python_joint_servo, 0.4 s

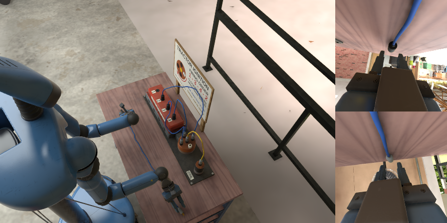R joints 19 -5 103 -48 -83 -106, 376 -489 844, -4 -76 -64, 100 -5 0, 34. L joints -20 11 84 -50 -102 -87, 504 239 846, 12 76 -64, -99 16 0, 38. Torso joints 684. Base. Camera 41 -757 2319, 39 45 -81, 77 -64 1
right.servo_j([0.325, -0.094, 1.794, -0.839, -1.452, -1.846])
right.gripper.move(0.034)
left.servo_j([-0.351, 0.186, 1.472, -0.876, -1.772, -1.510])
left.gripper.move(0.038)
torso.move(0.684)
base.move(0.000, 0.000, 0.000)

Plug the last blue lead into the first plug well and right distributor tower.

right.servo_j([0.351, -0.092, 1.719, -0.839, -1.379, -1.803])
left.servo_j([-0.333, 0.184, 1.398, -0.867, -1.705, -1.467])
